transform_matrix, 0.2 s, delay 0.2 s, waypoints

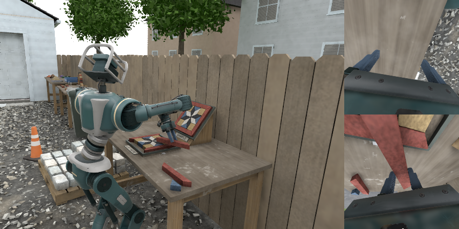R 433 -202 97, 8 -46 -88, 98 19 -1, 34. L 377 323 102, 0 -1 -100, -95 30 0, 110. Base. Camera -683 -1189 623, 72 65 -23, 68 -74 3
right matrix: -0.169 0.982 0.083 0.433 0.867 0.188 -0.462 -0.202 -0.469 -0.007 -0.883 0.097; gripper: 0.034
left matrix: -0.305 -0.952 -0.002 0.377 -0.952 0.305 -0.006 0.323 0.007 0.000 -1.000 0.102; gripper: 0.110
base: 0.000 0.000 0.000

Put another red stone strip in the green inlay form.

right matrix: 0.117 0.991 -0.069 0.336 0.876 -0.136 -0.463 -0.041 -0.468 -0.006 -0.884 0.098; gripper: 0.000
left matrix: -0.305 -0.952 -0.002 0.377 -0.952 0.305 -0.007 0.323 0.007 0.000 -1.000 0.102
base: 0.000 0.000 -0.001
